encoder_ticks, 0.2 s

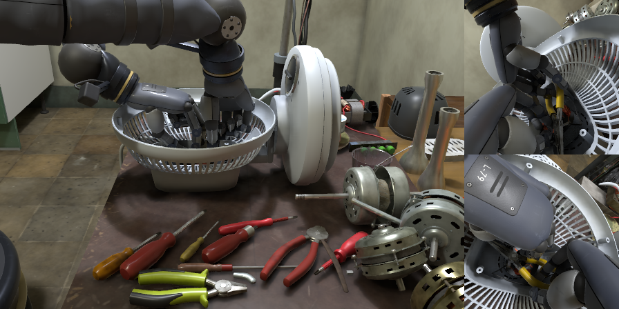R joints 83 -9 -92 21 100 -73 -51, 659 12 65, -5 -36 -93, 18 91 -36, 1, tips 15 35 125, 16 58 126, 6 44 74, -10 40 66, -21 39 60. L joints 75 25 -100 100 -164 76 -84, 610 58 49, 32 3 -95, -94 -6 -32, 5, tips 15 -38 122, 24 -57 124, 6 -59 124, -10 -41 61, -21 -41 55. Torso joints 349. Camera 666 -646 396, 3 89 -45, 100 -2 2
2994,1947,1002,2291,3184,1223,1466,1,15,35,125,16,58,126,6,44,74,-10,40,66,-21,39,60,2904,2337,908,3183,183,2909,1096,5,15,-38,122,24,-57,124,6,-59,124,-10,-41,61,-21,-41,55,349

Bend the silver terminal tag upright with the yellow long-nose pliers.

2992,1936,1003,2268,3186,1220,1453,0,17,50,119,19,41,120,6,44,71,-10,40,63,-21,39,57,2897,2335,904,3173,183,2901,1097,3,15,-38,122,24,-57,124,6,-56,124,-10,-41,61,-21,-40,55,349
